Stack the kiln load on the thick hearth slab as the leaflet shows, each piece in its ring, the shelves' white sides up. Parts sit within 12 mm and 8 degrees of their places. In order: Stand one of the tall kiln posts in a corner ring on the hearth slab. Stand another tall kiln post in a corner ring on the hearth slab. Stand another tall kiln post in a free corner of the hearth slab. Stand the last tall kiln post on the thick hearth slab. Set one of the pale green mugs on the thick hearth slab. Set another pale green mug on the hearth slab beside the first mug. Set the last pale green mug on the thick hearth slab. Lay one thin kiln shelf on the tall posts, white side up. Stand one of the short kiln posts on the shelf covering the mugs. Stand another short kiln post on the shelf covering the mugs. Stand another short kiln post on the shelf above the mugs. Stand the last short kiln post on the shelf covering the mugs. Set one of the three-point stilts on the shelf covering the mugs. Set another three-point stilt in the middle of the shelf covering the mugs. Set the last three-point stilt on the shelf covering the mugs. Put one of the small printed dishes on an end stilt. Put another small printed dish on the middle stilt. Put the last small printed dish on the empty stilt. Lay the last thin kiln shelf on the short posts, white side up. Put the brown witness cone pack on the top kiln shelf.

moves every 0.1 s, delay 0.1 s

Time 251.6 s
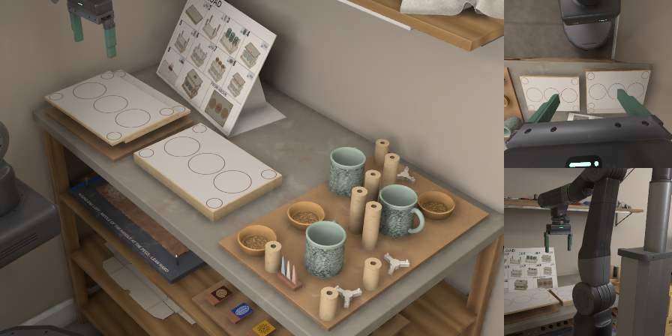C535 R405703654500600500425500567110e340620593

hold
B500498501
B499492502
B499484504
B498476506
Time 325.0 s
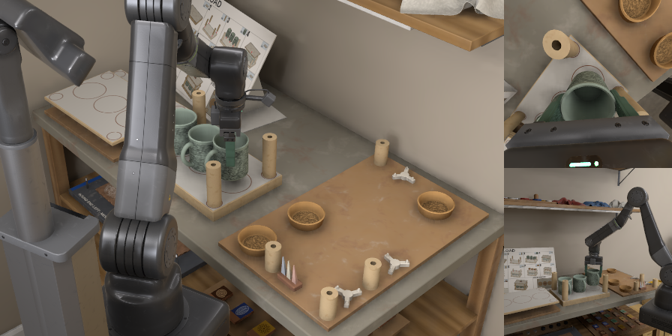C535 R484756623500600500501500400083e456633562

hold
hold
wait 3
R501498499
hold
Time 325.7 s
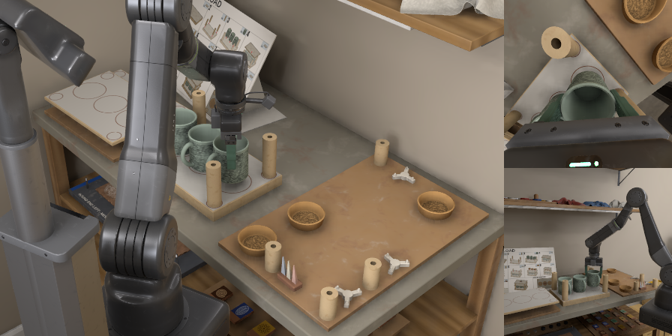C535 R484757623500600500503500400083e456633563

hold
hold
R500506499
R501513499501499501500
R501513499
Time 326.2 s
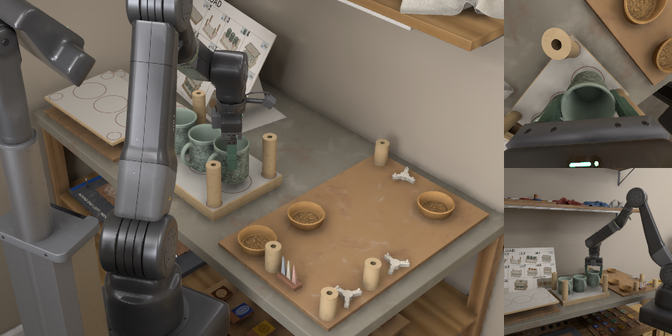C535 R484758623500600500503500400083e456634564

R500508499500500500512
R500504499
hold
R500500499
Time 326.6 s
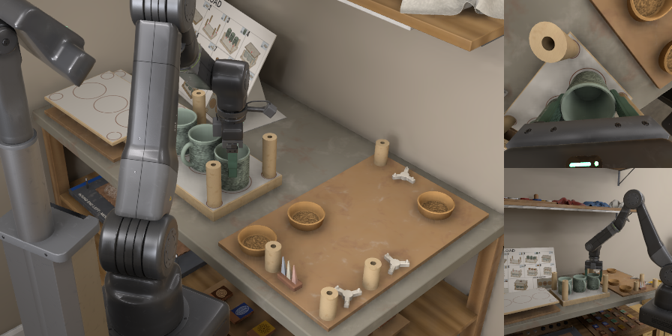C535 R485763623500600500504500400083e457636567

hold
hold
hold
hold
R500488499
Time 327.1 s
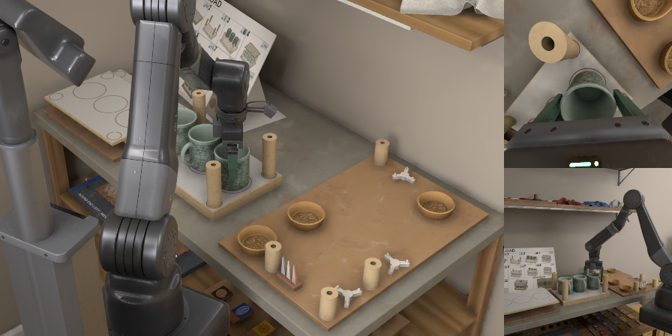C535 R485763623500600500504500400095e457636567

R500475499501500500460
R499462499502501498460
R498454501504503496460
R492450504507505493500
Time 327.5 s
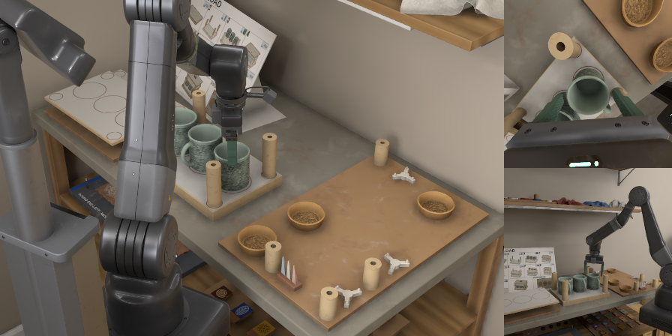C535 R485751623502600502502502400085e456632560

R485453506509507492460
R472463510510507491469
R462474514511507491500
R456487516512508491500
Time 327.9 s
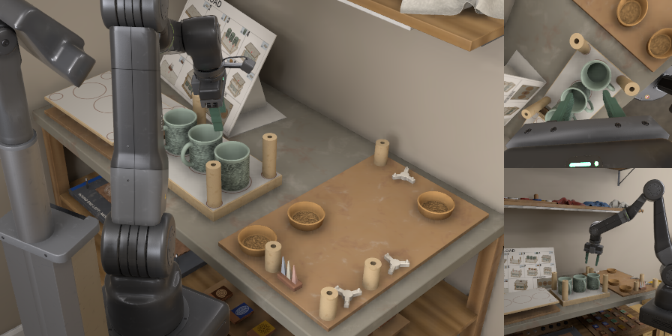C535 R476733627515598515494516402055e448625545

R454497516513508491500
R453506516513508491500
R454511516513508492500
R455515516514507492500
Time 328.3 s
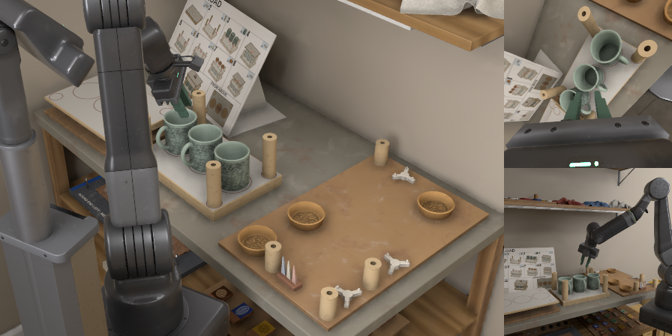C535 R455732634532590530486536408024e440625542

R456517516515507492500
R457518515515507493500
R458518515515507493500
R459518515516507493500
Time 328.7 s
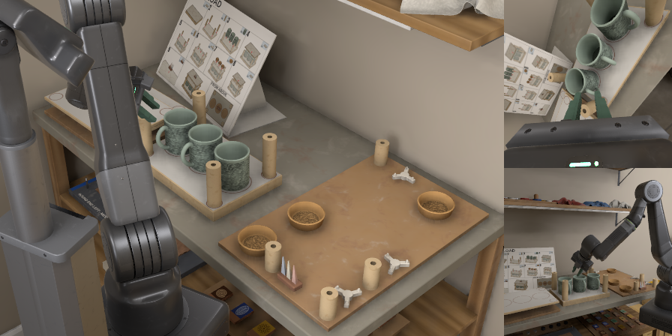C535 R436740641546577544483557419024e429629552

R458518515516506493500
R458518515516505494500
R457518514516505494500
R457518514517505494500
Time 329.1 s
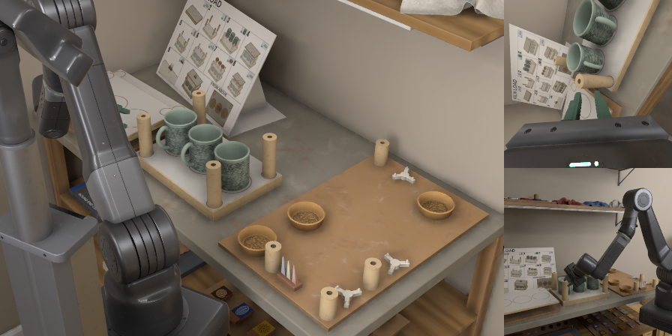C535 R417748648557560556483576437024e413640565

R457517515517504494500
R458517516516504494500
R458518516516503494500
R458519517516502494500
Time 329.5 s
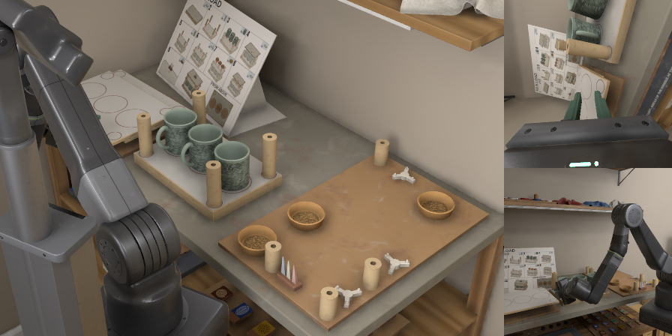C535 R397756655566539564488590458024e394657575

R459518519516502495500
R461519522516502495500
R465519526516501495500
R475517530514500496500
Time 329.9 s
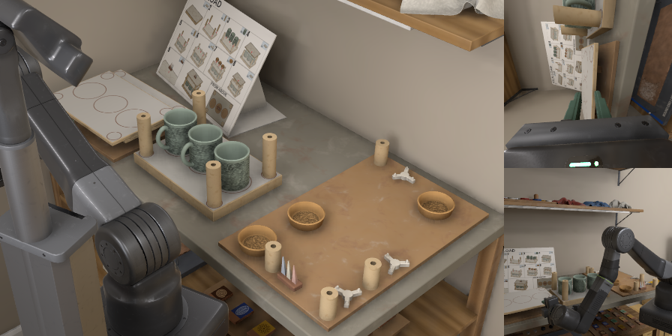C535 R379764664571517568494598482024e378680582

R487513531512500496500
R501507527509500497500
R508502520506499498500
R508499511504499499500
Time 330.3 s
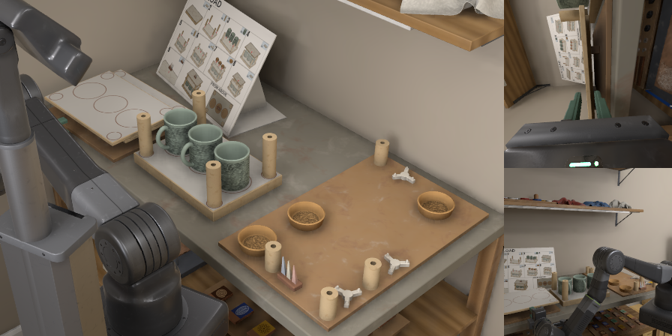C535 R375769676572502569499600498024e375701589

R504499503
hold
hold
hold
hold
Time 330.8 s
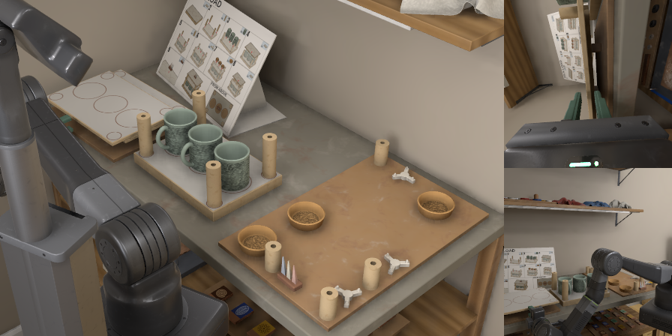C535 R376769678571500570500600500024e376703591

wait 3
R507498505
R513498512
R519499518499501500500
R520500519
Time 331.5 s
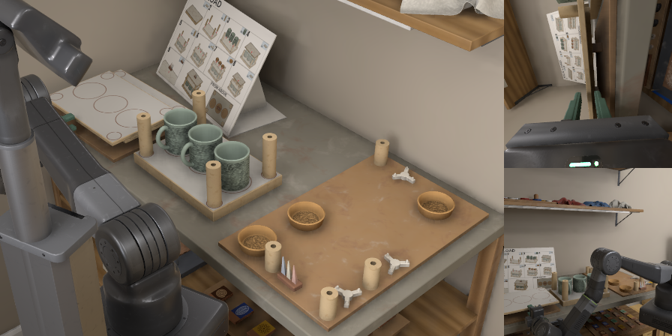C535 R379769681572500570500600500024e378703593

R517499515500500500500
R511499508
R505499503
hold
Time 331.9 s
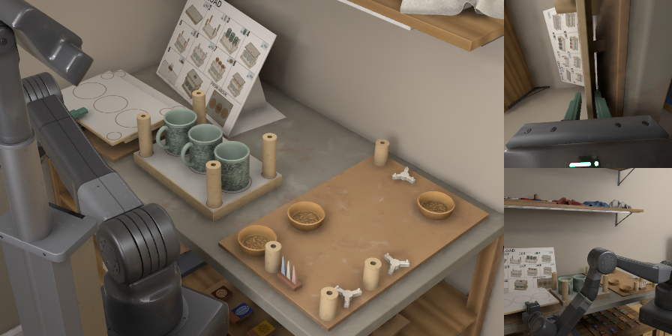C535 R386769688572500569500600500024e383704597

hold
R501499499500500500476
hold
hold
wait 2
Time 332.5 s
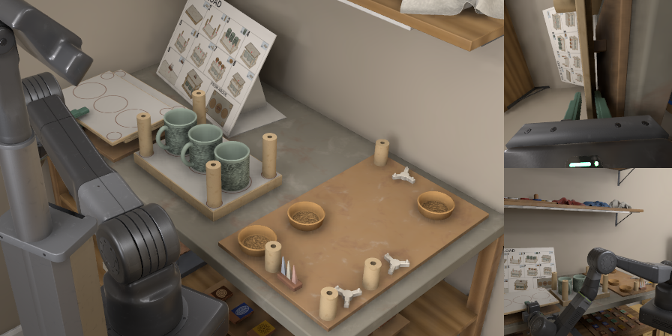C535 R386769688572500570500600499016e383704597

hold
R499497497
R492497491
R485497484
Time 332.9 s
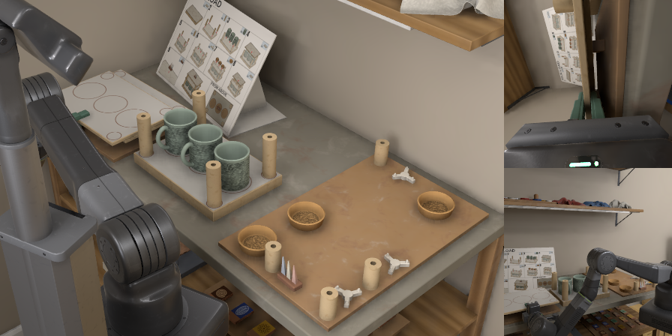C535 R386770688572500570500600500010e383704597

R482497482
R485497484500499500514
R491497490
hold
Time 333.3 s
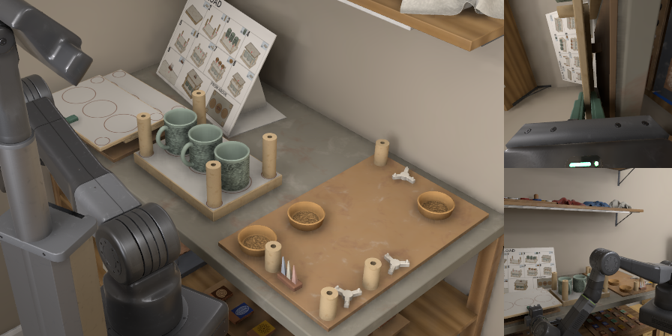C535 R379770681572500569500600500010e379704593

hold
hold
hold
R502501501
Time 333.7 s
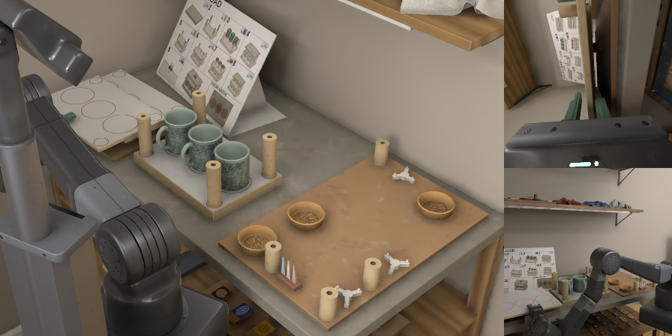C535 R379769681572500570500600500024e378703593

R508500506
R514499512
R516499513
R513500510
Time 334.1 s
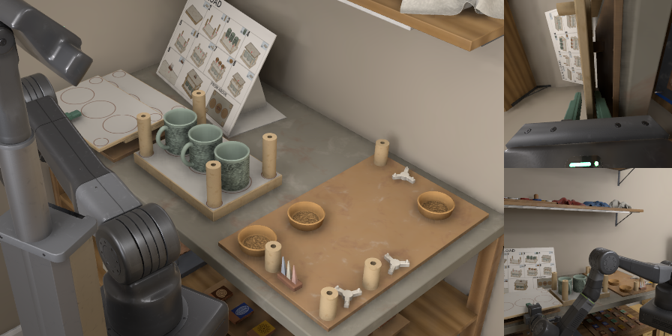C535 R383769685572500570500600500024e380704595

R507499505
hold
R500499499
R500499499500500500476
hold
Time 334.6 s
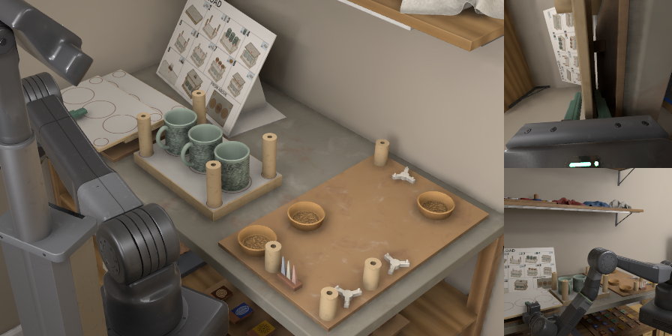C535 R385769687572500570500600500024e383704597

hold
hold
hold
hold
R500495499
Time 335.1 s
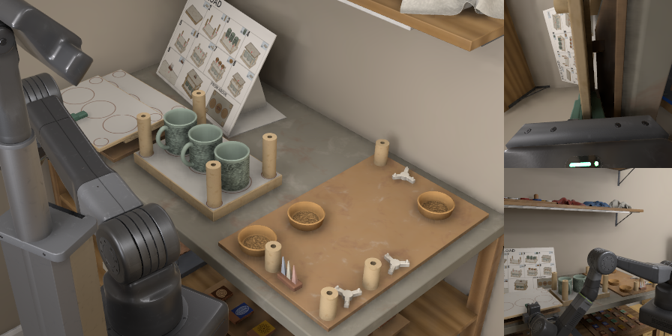C535 R385770687572500570500600500010e382704597

R500487499
R501475498
R503460496
R506448494504501497500
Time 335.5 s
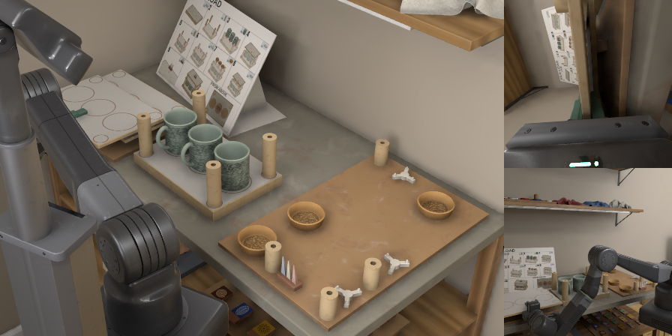C535 R385766687572504570498600497010e383699596

R512446491
R518450487
R525456482
R530462478503501498500
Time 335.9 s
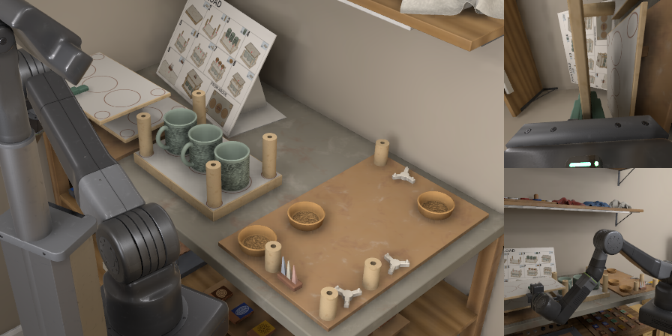C535 R389748684572502569499600498010e388682591

R535469475
R538475473
R540481472
R541486471502502498500
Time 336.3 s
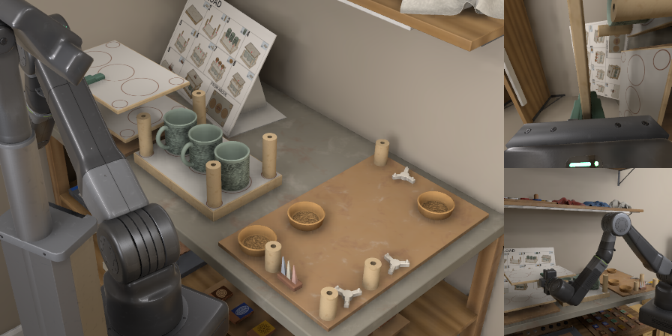C535 R404734673572502569499600499010e397664584

R541490470
R541492470
R542495469
R543497470502502497500
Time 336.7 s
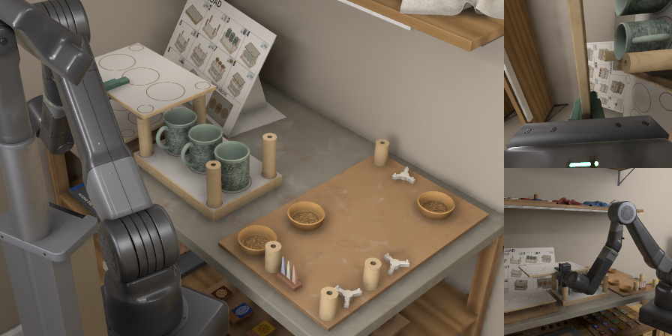C535 R422730661572502569498600499010e407653579

R542498470
R541499470
R541501469
R541504470
